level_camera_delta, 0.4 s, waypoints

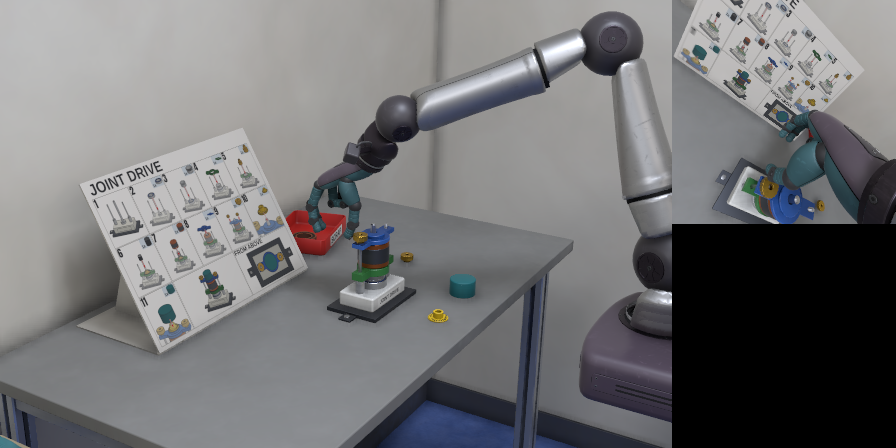R -1 601 1599, 0 100 0, -84 0 54, 48, tips 22 18 124, 24 81 125, 7 81 125, -10 40 66, -21 39 60. Base. Camera 749, 0 35 94, 100 0 0

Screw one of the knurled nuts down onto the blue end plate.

R523500501500500500503t491496500i500500500m500500500r500500500l500500500 B500500500
